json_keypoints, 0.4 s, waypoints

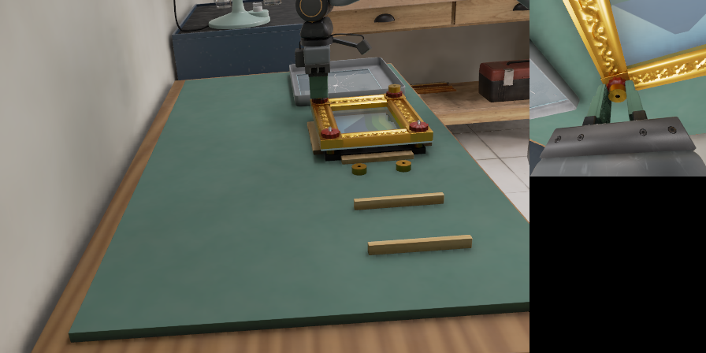R 627 -22 88, 0 0 -100, -19 98 0, 26. Base. Camera 359 1165 448, 30 -86 -42, -95 -29 -8
{"arm": {"points": [626.8, -22.6, 207.6, 631.0, -44.7, 87.5, 622.3, 0.2, 87.7]}, "base": [0.0, 0.0, 0.000]}

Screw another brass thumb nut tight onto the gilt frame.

{"arm": {"points": [626.8, -22.8, 207.7, 624.4, -32.1, 87.7, 629.2, -12.7, 87.7]}}
